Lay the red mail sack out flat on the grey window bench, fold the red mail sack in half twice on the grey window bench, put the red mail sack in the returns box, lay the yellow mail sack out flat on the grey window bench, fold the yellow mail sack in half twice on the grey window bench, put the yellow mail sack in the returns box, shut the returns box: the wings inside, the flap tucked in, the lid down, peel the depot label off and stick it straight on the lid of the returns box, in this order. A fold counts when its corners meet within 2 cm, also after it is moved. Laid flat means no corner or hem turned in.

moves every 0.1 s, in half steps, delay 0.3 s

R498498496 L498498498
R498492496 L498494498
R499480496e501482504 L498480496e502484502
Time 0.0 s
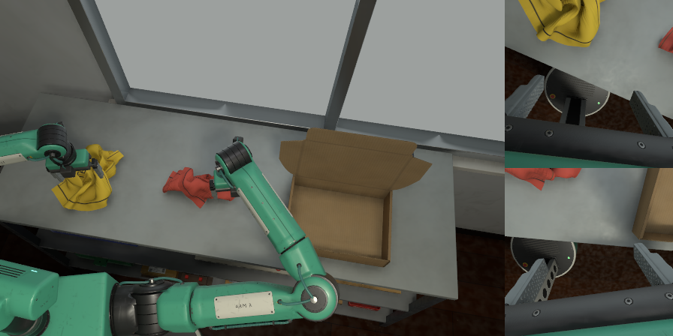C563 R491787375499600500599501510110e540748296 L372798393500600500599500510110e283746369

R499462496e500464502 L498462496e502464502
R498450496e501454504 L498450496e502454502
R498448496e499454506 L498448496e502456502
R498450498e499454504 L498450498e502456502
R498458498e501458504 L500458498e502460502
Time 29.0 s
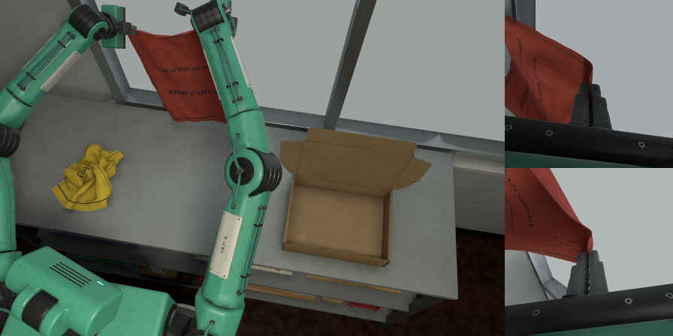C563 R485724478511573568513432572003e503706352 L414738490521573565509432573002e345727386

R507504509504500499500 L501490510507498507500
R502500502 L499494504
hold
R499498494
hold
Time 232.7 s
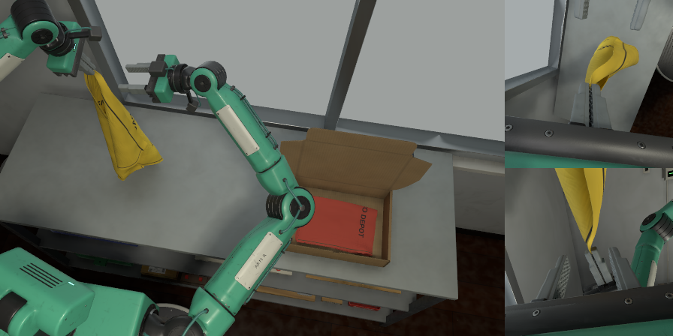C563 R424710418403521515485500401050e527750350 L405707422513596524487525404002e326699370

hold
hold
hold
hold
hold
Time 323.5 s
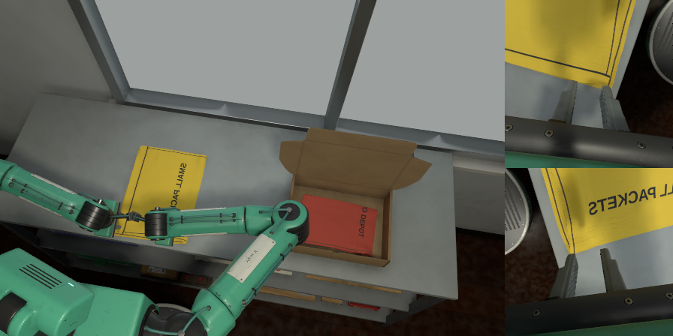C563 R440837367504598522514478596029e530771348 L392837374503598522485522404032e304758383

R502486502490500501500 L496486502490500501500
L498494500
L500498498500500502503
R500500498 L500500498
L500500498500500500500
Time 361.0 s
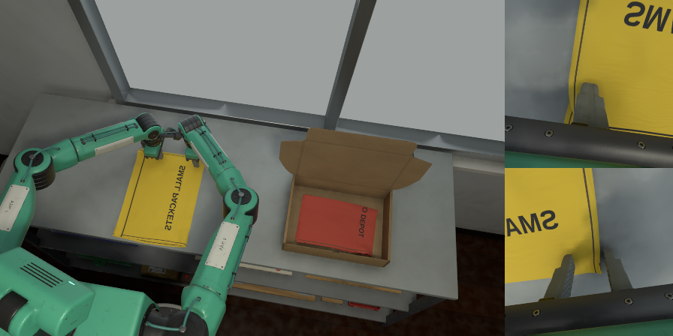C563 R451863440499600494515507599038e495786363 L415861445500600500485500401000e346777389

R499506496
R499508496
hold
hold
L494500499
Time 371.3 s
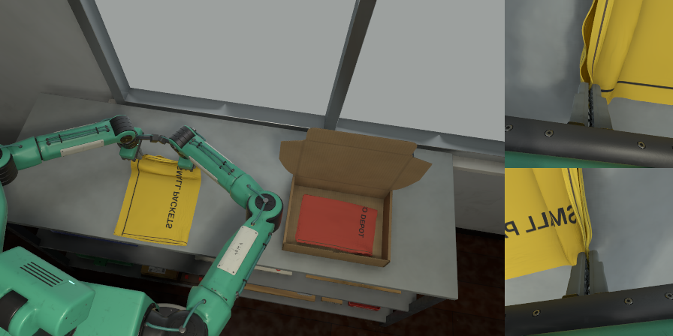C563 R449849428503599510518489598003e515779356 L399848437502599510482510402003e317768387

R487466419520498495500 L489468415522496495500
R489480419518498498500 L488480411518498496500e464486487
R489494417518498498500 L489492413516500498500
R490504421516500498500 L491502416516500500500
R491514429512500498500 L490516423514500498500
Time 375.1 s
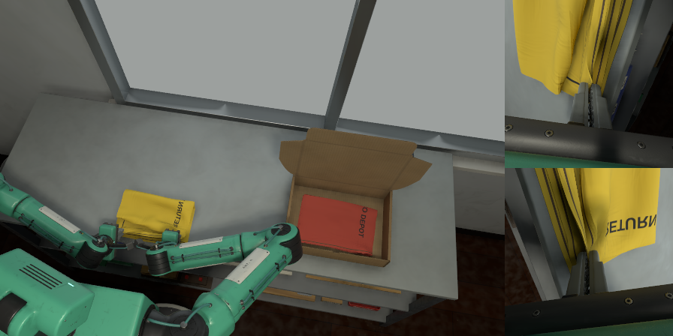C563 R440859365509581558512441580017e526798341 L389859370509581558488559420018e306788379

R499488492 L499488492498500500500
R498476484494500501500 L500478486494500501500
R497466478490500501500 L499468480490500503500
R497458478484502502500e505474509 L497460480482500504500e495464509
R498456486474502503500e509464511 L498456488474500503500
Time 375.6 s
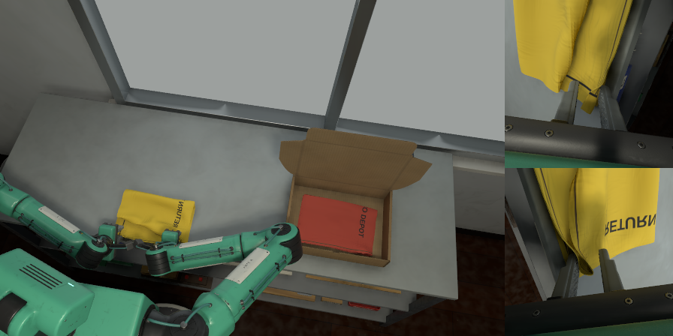C563 R440857364509582557512442581026e526797341 L389857369509582557488558419026e305787380

R497458494465500507505 L500456500464500505505
R500460502457500508500 L503458508457500508500
R501460508453500508511 L504456512452500506505
R501462508453500508500 L504458512452500506500
R501468506460500505516 L503466510460500505506
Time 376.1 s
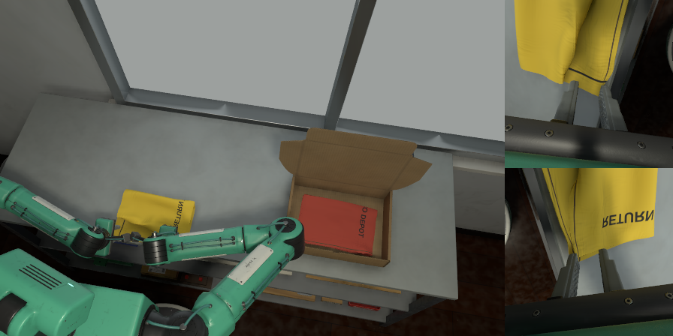C563 R439846360506593536514463592026e529788343 L388847367505593536486536408031e302774381

R501476504472500504500 L503476506472500504500
R500484500484500502500 L500484500484500502500
L500492498
hold
hold
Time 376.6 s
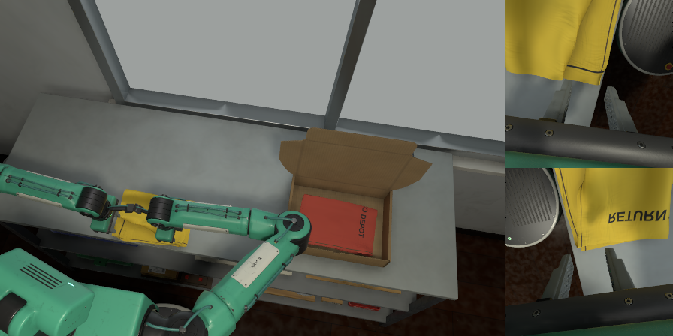C563 R439838363500600502515498599042e530783344 L389838370500600502485502401042e299767381

hold
hold
R492500501 L492498503499500496500
R482502504 L485498508498500488500
R467502510 L472498518497500480500
R455504514500500500496 L461496525496500472500
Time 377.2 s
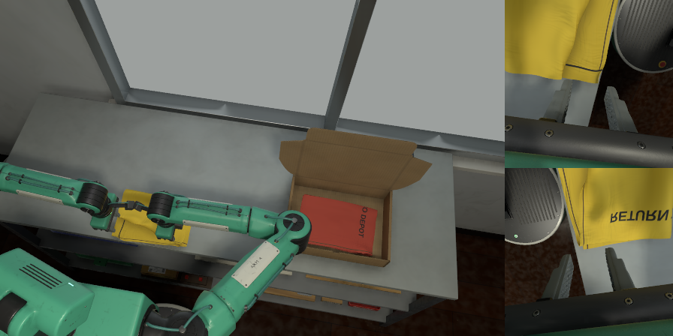C563 R439838363500600500515499599042e530783345 L389838370500600501484501401042e297767380

R448504517 L454494530494500467500
R446504517500500502493 L452496531493500465500e407502421
R444506519 L456498532495498464500
R444508519500500500497 L462502533495498464500
R442512520e440504532 L472510534495500464500
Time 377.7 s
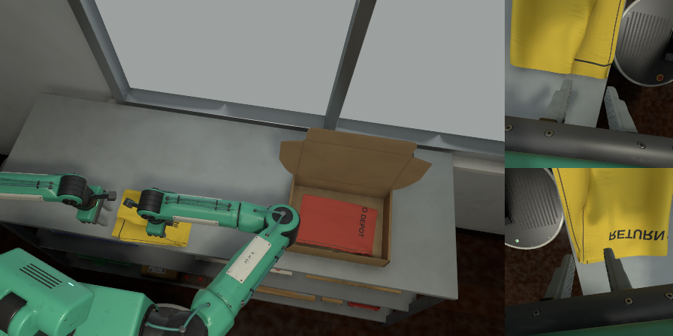C563 R429839367500600500515500599035e519785352 L380837377523597496485499401042e274768364

R440514522498500502500 L480516535495500464500
R439516524 L487520536495500464500
R440518522 L490520534496500466500
R442518520500500500500 L494520533496500468500
R446516517 L494520531496500470500
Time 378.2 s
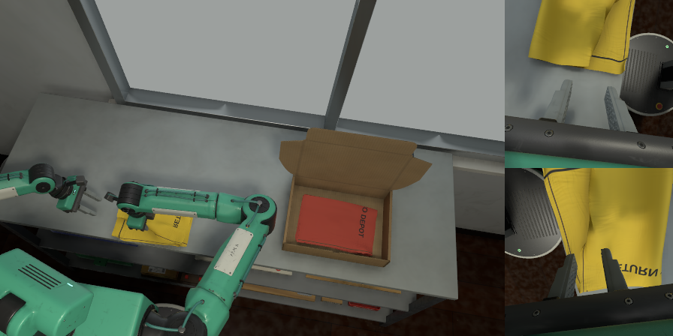C563 R412843373500600499515501599032e503788360 L372840386555583491485499401042e262772348

R459512511 L495516523499500476500
R475506507 L498508512500498484500
R490502503 L501502504
hold
hold
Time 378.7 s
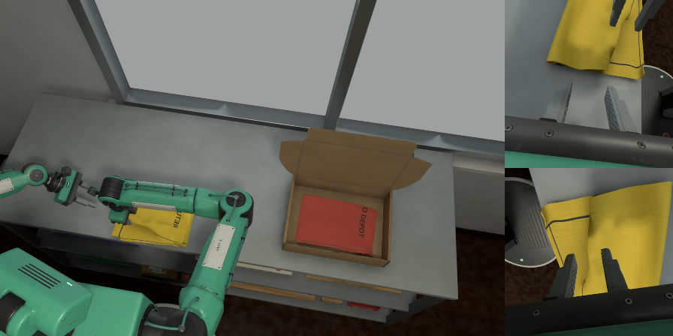C563 R398847378500600498515502599032e490790363 L369845395575566489485500401042e261779345

R502498498
hold
hold
hold
R504498499
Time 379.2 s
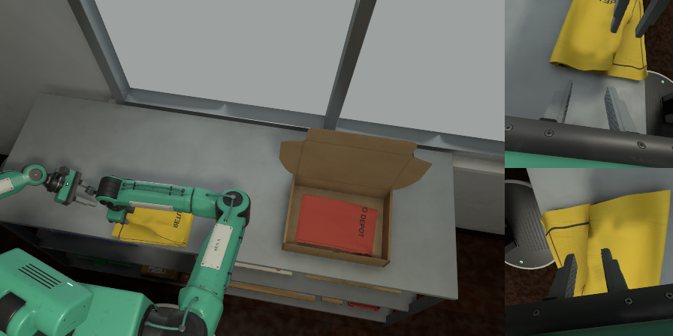C563 R397848378500600499515501599032e490790363 L369846395576564489486500401042e261779345

hold
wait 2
R502506498
R502514498498500500500
R502526500
R502536500500500500503
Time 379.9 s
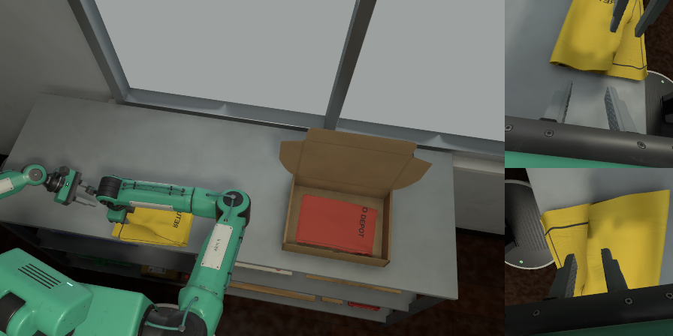C563 R398848379500600499515501599032e490791363 L369846395576564489486500401042e261779345

R502542500
R502540500
R502530500498498500500
R502518498
R502508498
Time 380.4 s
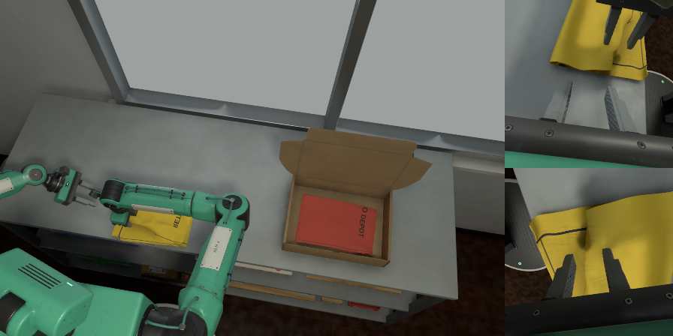C563 R398858379500600498515502599035e489795361 L369846395576564489486500401042e261779345

hold
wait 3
R502500500
R502502500
R502504498
hold
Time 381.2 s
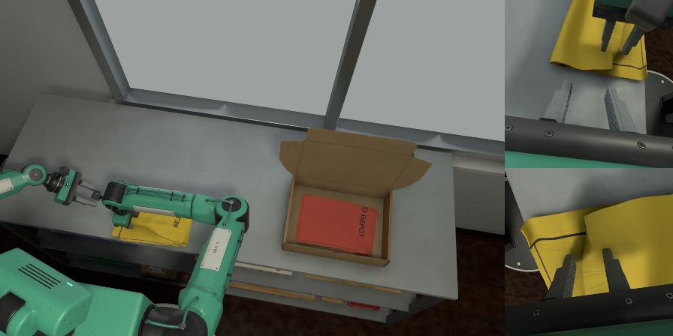C563 R398861379500600497514503599035e489797361 L369846395576564489486500401042e261779345

R501502496
R500502498
hold
hold
hold
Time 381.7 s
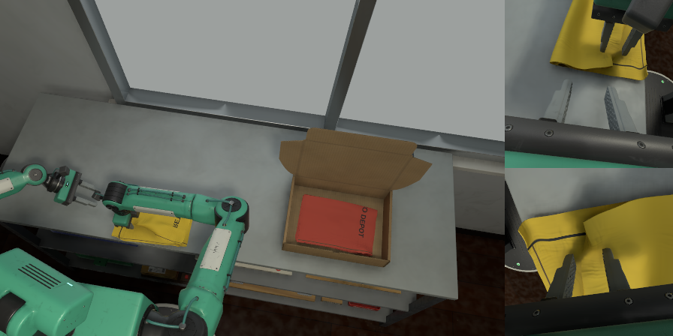C563 R398862379500600497514503599035e489797361 L369846395576564489486500401042e261779345

R502500500500500500489
R503500506
R503500510500500502483
R504500512
R504502512500500500494
R504502514500500500494
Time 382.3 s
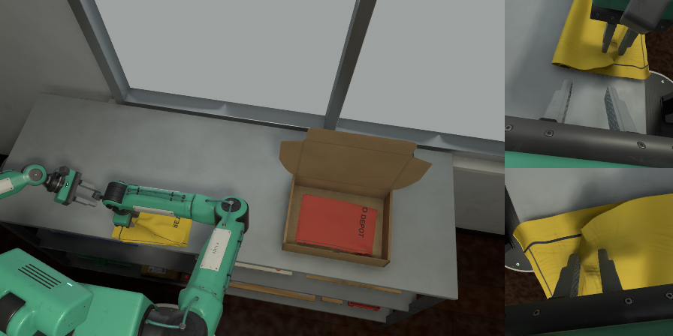C563 R398862380500600497514503599014e489797361 L369846395576564489486500401042e261779345

R503502510
R503502506502500500495
hold
hold
hold
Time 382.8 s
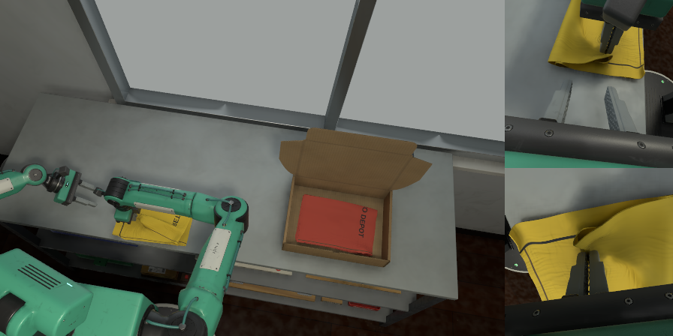C563 R398862383499600497514503599002e488797361 L369845395576564489486500401042e261779345

R502496498
R502494500
R502488500
R504480499
R504472501498500500500
R505470505494500501500
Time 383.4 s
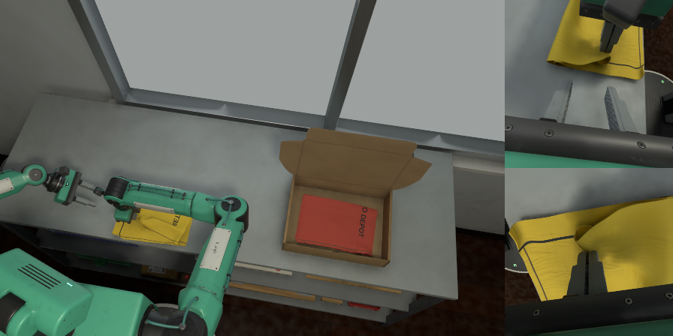C563 R398861384500600497514503599002e489796361 L369846395576564489486500401042e261779345

R507468509488500502500
R510466513484500502500
R510464515484502502500
R508466513484502502500
R507476507488500502500
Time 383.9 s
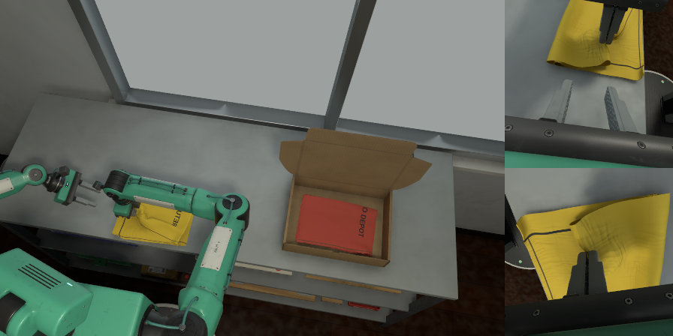C563 R399854386499600491515509599002e489793362 L369845395576564489486500401042e261779345

R507484505492500501500
R504490501
hold
hold
hold
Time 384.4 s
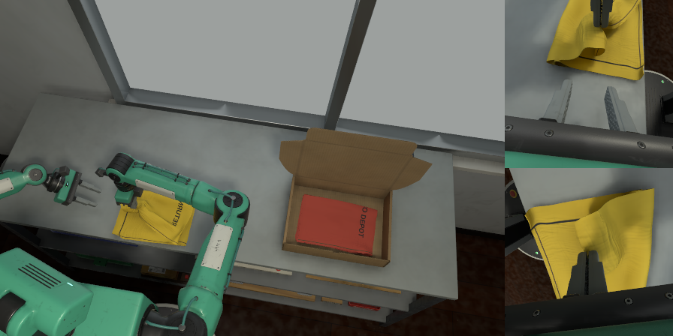C563 R401847389497598480515521597002e489791363 L369846395576564489486500401042e261779345

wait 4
L509500495
L519504489500502500496
L532508484
L544512480500500500490
L550516479
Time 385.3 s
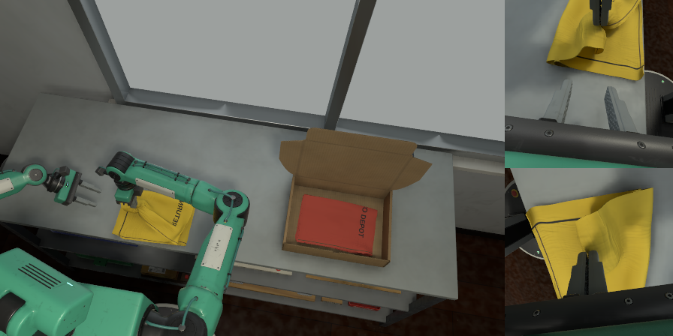C563 R401847389497598480515521597002e489791363 L371846395576564489486500401042e261780346

L548518482502500500500
L544522484
L541524487e528516527
L537524491500500500500e525514525
L533520494500500500497e525516523
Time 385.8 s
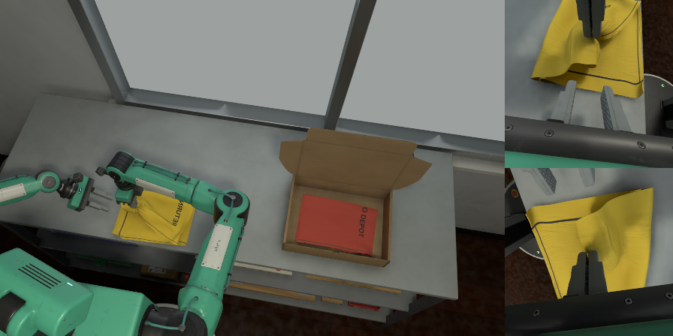C563 R401847389497598480515521597002e488791363 L382850390576564489485500401032e267784351

L525514493
L518508496
hold
hold
hold
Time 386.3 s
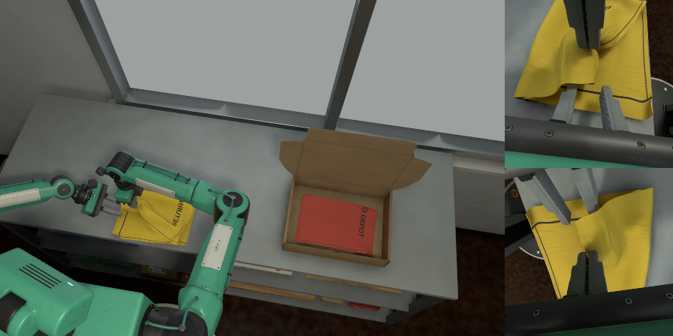C563 R401847389497598480515521597002e488791363 L390856389576564489485500401029e272787356

hold
hold
L510500497
L516502496
L517502494
L515500494
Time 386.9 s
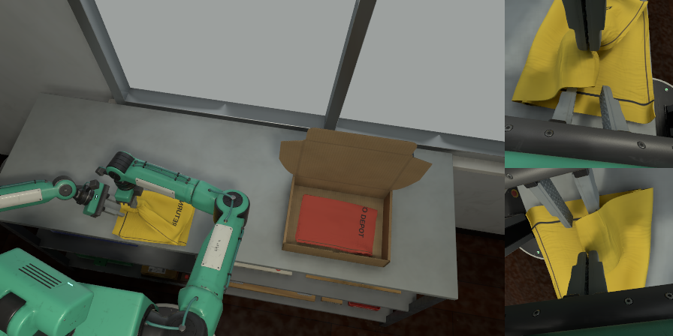C563 R401847389497598480515521597002e488791363 L391857389576564489485500401029e272788356

L512500496
hold
L502498498
L502498498500500500471
L502498498
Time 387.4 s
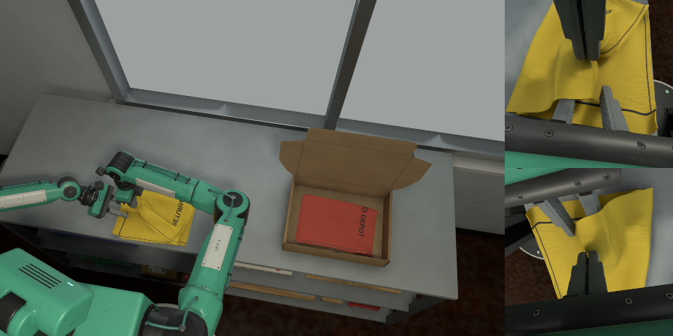C563 R401847389497598480515521597002e488791363 L394858388576564489485500401029e274789358

hold
hold
hold
hold
hold
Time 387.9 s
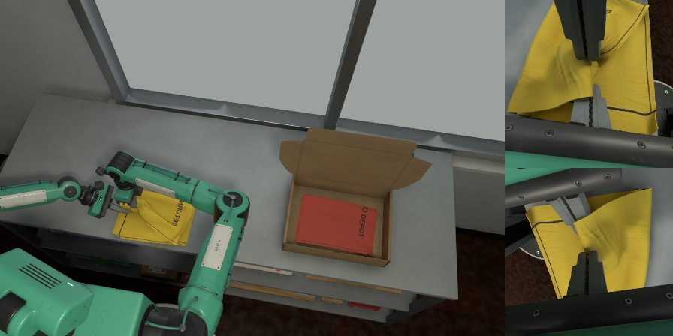C563 R401847389497598480515521597002e488791363 L394857388576564488485500401002e274789358

R502498498500500502517
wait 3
R502496498
R504488498
R510476497502500500500
R521466491508500499500
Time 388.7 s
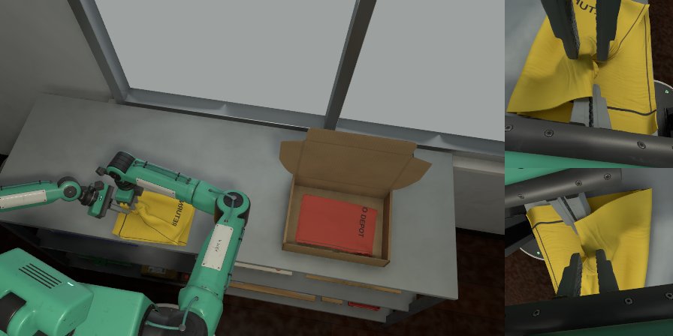C563 R401847389497598480515521597019e489791363 L394858388576564488485500401002e274789358

R534462479516500498503
R550468465528498496500
R563478454537498493511e574470482
R570488447545500492500e576474476
R567498441548500494517
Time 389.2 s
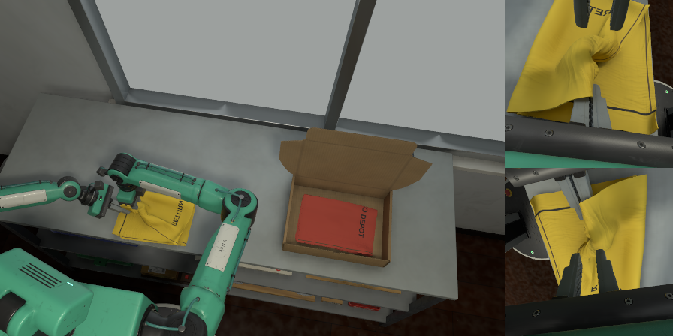C563 R408840385498600492515508599019e498787362 L394858388576564488485500401002e274789358

R562512433547500492500
R557522430547500492500
R553528429547500492500
R551530429545500492500
R548528433543500492500
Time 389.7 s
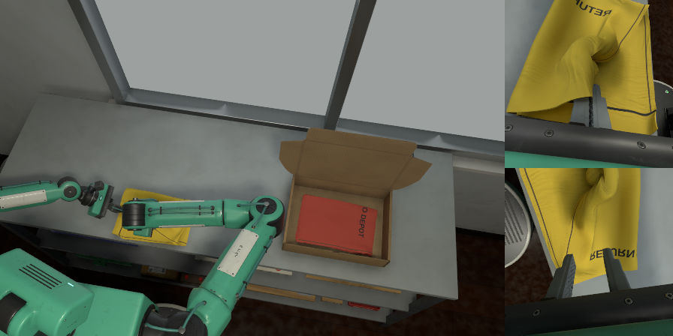C563 R425841369505593536514463592036e515785354 L394857388576564488485500401002e274789358

R539522444538500495500
R527516460528500496500
R517510476516500498500
hold
R503500496
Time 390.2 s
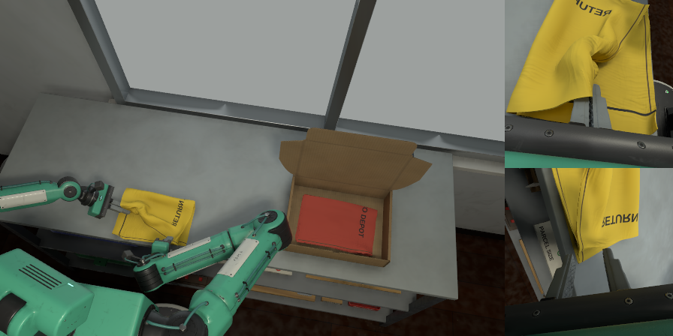C563 R437847353509573568511432572036e518795349 L394857388576564488485500401002e274789358

hold
hold
R500498498502500500500 L499496496495500505500
L497494494489498509500
L497492492480498517500
L495490491473496524500
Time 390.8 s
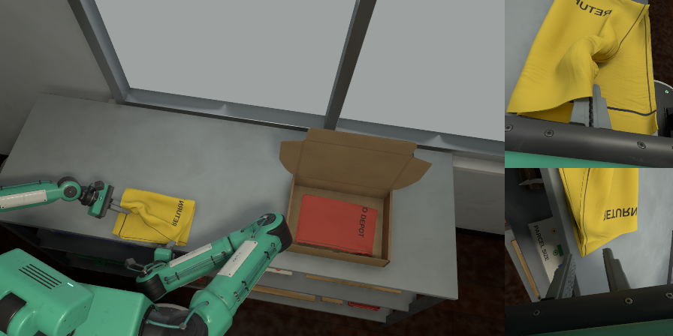C563 R438848352510571570511430570036e518797348 L394857388575565487485498401002e274788358

L494490489467496528500e529472537
L494488487465496529500e533474538
L492488485463496529500e535478536
L492490483463496529500
L489494481465496529500
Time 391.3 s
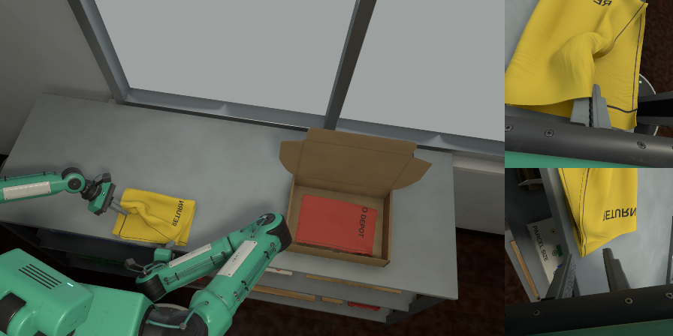C563 R438848352510571570511429570036e517797348 L393855386560575472492471405002e280782365

L489498477465496529500
L489498475463496529500
L486500474465498529500
L486500474467498528500e535496524
L487500476469496526500e533494522
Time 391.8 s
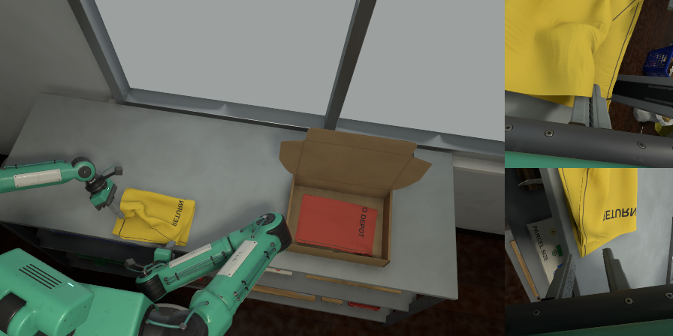C563 R438848352510571570511429570036e517797348 L389854381541575448508441420002e288779372

L491498481476496519500e526502515
L494498487483498512500
L497498492493500507500
hold
L502498498500500500500
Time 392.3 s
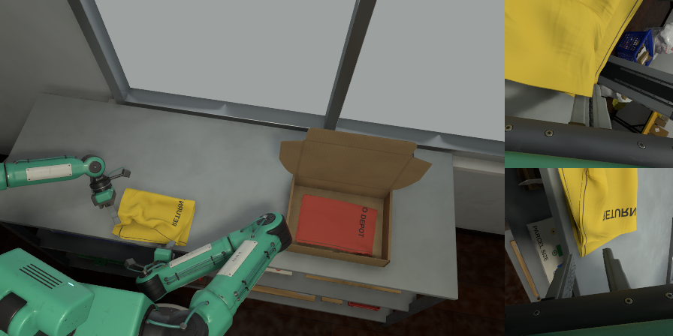C563 R438848352510571570511429570036e517797348 L386854376528567432524426437002e295779377

hold
R502500500500500498500
R502500500501496492500 L500500498
R500500498500490486500e486484518
R499500496501480474500 L500498498
R500500498503472463500
